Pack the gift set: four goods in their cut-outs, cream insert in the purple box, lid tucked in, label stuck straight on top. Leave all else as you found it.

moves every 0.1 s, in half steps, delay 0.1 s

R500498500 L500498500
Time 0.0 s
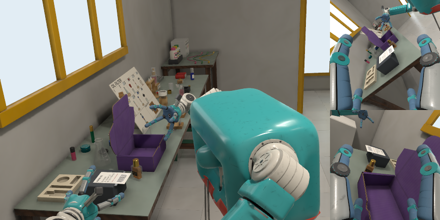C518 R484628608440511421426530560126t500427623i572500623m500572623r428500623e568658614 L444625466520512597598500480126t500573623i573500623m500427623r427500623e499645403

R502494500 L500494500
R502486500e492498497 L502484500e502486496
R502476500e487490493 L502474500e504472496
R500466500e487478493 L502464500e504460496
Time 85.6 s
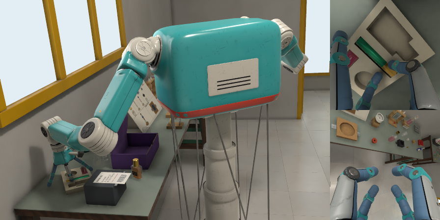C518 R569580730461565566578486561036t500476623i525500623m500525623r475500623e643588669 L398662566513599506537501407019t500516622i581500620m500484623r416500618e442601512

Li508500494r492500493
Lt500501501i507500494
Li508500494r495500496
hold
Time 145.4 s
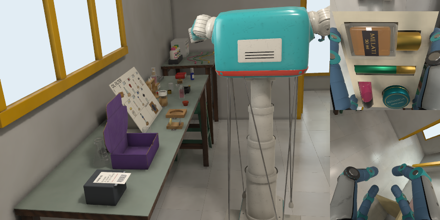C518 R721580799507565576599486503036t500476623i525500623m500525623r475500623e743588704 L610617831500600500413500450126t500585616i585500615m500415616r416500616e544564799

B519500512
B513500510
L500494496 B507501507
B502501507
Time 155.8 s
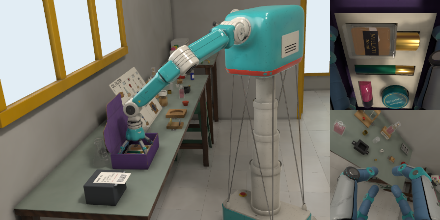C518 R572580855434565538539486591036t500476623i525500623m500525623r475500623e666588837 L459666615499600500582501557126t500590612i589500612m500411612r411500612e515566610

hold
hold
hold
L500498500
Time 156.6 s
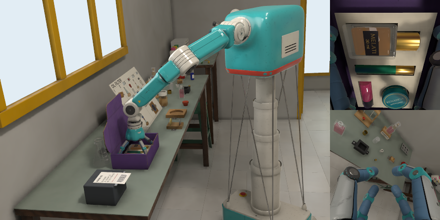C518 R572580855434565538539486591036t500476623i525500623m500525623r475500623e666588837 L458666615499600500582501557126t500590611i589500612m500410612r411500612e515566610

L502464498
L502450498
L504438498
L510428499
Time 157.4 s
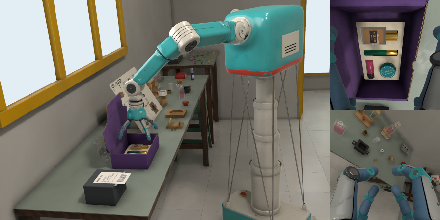C518 R572580855434565538539486591036t500476623i525500623m500525623r475500623e666588837 L463642618498600499583502556126t500590611i589500612m500410612r411500612e517543606

L549444580503516506500
L545450592503526512500
L537454595506540518500
L532456589506552522500
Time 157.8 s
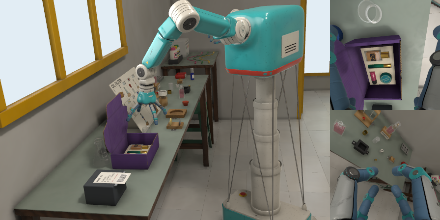C518 R572580855434565538539486591036t500476623i525500623m500525623r475500623e666588837 L473631636491600502590507543126t500590611i589500612m500410612r411500612e518524611

L526458586506558526500
L520460585505562528500
L512460585503564528500
L506460586501566528500
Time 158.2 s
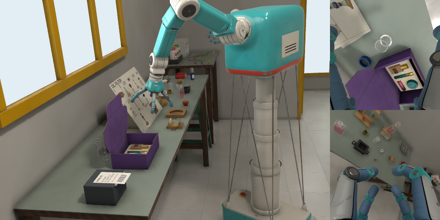C518 R572580855434565538539486591036t500476623i525500623m500525623r475500623e666588837 L477623652477597511597522507126t500590611i589500612m500410612r411500612e519513616

L500460586501566528500
L494458585499564528500
L486458586497564528500
L482458586495564529500
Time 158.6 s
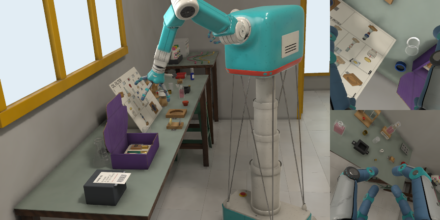C518 R572580855434565538539486591036t500476623i525500623m500525623r475500623e666588837 L476614674466590527579543457126t500590611i589500612m500410612r411500612e519512616

L478460584493562531500
L471458583491560535500e478624462
L467458581491560535500e474628478
L468458585489562537500
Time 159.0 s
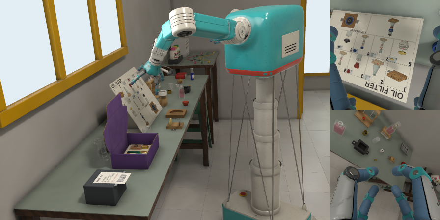C518 R572580854434564538539486591036t500476623i525500623m500525623r475500623e666588837 L470605693461583539539554425126t500590611i589500612m500410612r411500612e516529610

L474460587490560539500
L484460588490558541500
L503466582488556541500
L523476578488554541500
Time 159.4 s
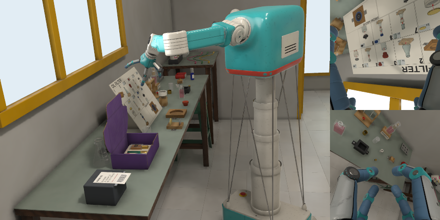C518 R572580855434565538539486591036t500476623i525500623m500525623r475500623e666588837 L465597713459576551487551415126t500590611i589500612m500410612r411500612e508549615

L545490578490548541500
L563504575491542539500
L566512564493532531500
L561514555496522520500
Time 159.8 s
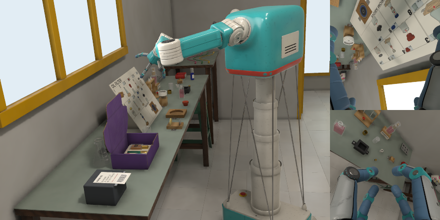C518 R572580855434565538539486591036t500476623i525500623m500525623r475500623e666588837 L475596730458568560446534423126t500590611i589500612m500410612r411500612e502559624

L548512540497510512500
L530510523498504504500
L515506511
hold
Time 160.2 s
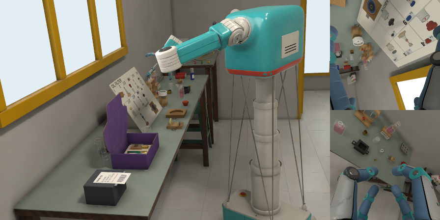C518 R572580855434565538539486591036t500476623i525500623m500525623r475500623e666588837 L484599737457566562438528427126t500590611i589500612m500410612r411500612e500567632

hold
hold
hold
hold
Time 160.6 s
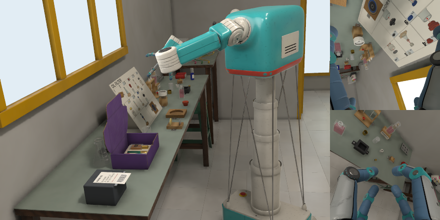C518 R572580855434565538539486591036t500476623i525500623m500525623r475500623e666588837 L484599738457566562438528427126t500590611i589500612m500410612r411500612e500568633

hold
hold
Lt500499501i500500501r499500500
Lt500495504i496500503m500504503r504500503
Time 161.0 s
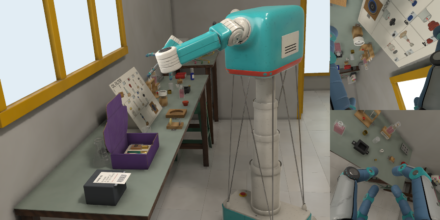C518 R572580855434565538539486591036t500476623i525500623m500525623r475500623e666588837 L484599738457566562438528427126t500590611i589500612m500410612r411500612e500568633

L500496498t500489508i489500508m500511508r510500508
Lt500486510i485500510m500515510r515500510
L502498498t500488508i487500508m500513508r513500508
L502498498m500509505r509500505
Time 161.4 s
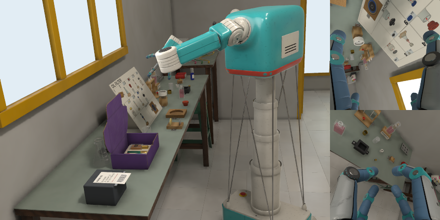C518 R572580855434565538539486591036t500476623i525500623m500525623r475500623e666588837 L484599737457566562438528427126t500580619i581500618m500419618r418500618e500568633

hold
hold
hold
B500500498
B500500492
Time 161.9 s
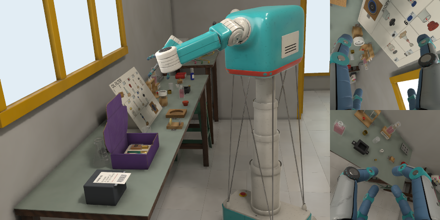C518 R572580855434565538539486591036t500476623i525500623m500525623r475500623e666588837 L484599737457566562438528427126t500573623i573500623m500427623r427500623e500568632

B500500481
B500500470
R504496500 L504496500 B500499461
L502498502 B500498453
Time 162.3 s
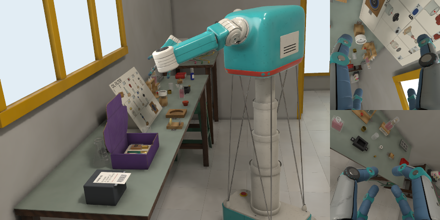C518 R578580856436565541543486589036t500476623i525500623m500525623r475500623e671588835 L485599743460566564435529430126t500573623i573500623m500427623r427500623e496568638

B500497445
R502500500 B500496438
L500496500 B501494432
B501492428
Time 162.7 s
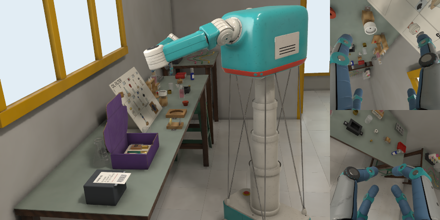C518 R600580860443565551556486581036t500476623i525500623m500525623r475500623e689588824 L491599763471566569424529441126t500573623i573500623m500427623r427500623e485568658

R500498502 L500498504 B500490423
B500489422
B500486422
B500484424
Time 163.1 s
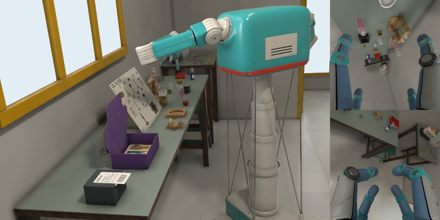C518 R633580860456564562573486567036t500476623i525500623m500525623r475500623e711588805 L504599791487566574413528460126t500573623i573500623m500427623r427500623e474568690

B500482424
B500479427
R500498500 B500477434
B500475440
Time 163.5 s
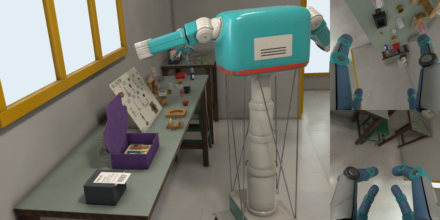C518 R666580853472564571587486547036t500476623i525500623m500525623r475500623e729588781 L524599817505566575406528482126t500573623i573500623m500427623r427500623e471568726

B499472445
L500498498 B498470452
B497468457
B497467462
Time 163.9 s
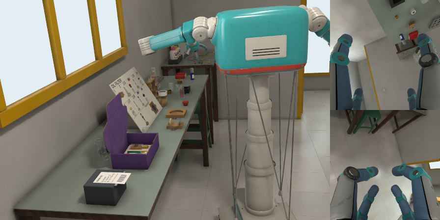C518 R689580843485564575594486531036t500476623i525500623m500525623r475500623e737588761 L543599833519566573404528499126t500573623i573500623m500427623r427500623e474568753

R500498502 B497465470
B497464481
B496463491
R498496496 L498496496 B494462498
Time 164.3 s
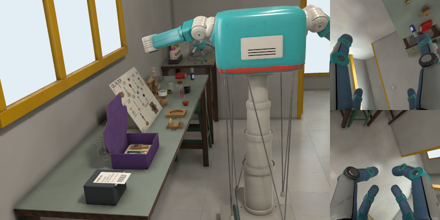C518 R700580837493565576597486521036t500476623i525500623m500525623r475500623e740588750 L554599841526566571404528508126t500573623i573500623m500427623r427500623e477568768

R497494494 B489462498
B480463491
B471465479
L501496492502500500500 B464466477
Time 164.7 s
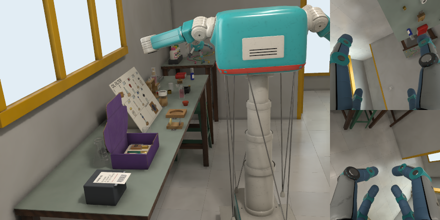C518 R696580837490565576596486525036t500476623i525500623m500525623r475500623e739588751 L549599835523566571404529505126t500573623i573500623m500427623r427500623e475568759

R501496494 L500496496 B457467477
B450468477
B444469477
B438470477
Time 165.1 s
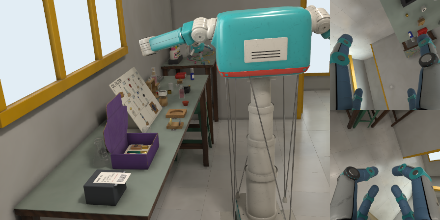C518 R695580820490565576596486525036t500476623i525500623m500525623r475500623e738588735 L548599819523566572404529505126t500573623i573500623m500427623r427500623e474568742

B433471477
L499496494 B430473476
B427474477
B426475477
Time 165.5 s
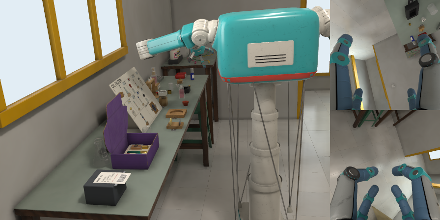C518 R693580794490565576596486525036t500476623i525500623m500525623r475500623e736588708 L546599792523566572404529505126t500573623i573500623m500427623r427500623e472568715

B425476477
B426478477
B428479477
B431480477
